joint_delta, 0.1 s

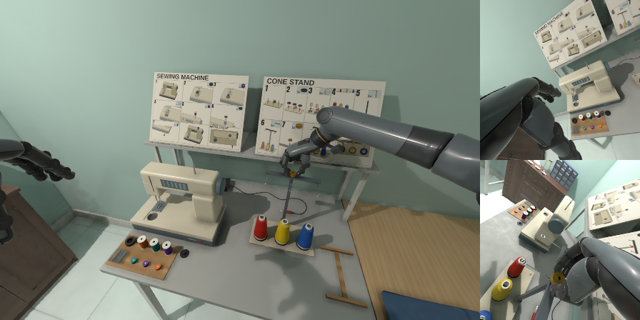R joints 81 67 -76 80 123 -60 -45, 657 -228 319, 0 -2 -100, 38 92 -2, 19, tips 16 30 123, 25 65 124, 6 65 124, -13 41 60. L joints -9 83 58 127 -87 99 -145, 359 298 519, 6 -4 -100, -100 -7 -5, 96, tips 17 13 122, 29 -106 123, 6 -107 125, -18 -107 121. Torso joints 735. Base. Head -3 34. Camera 138 -7 729, 83 -4 -56, -5 -100 0

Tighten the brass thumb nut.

R563569383643368663824485t502516495i499491497m500492497r500501497 L500502500499500500500500 B500500500
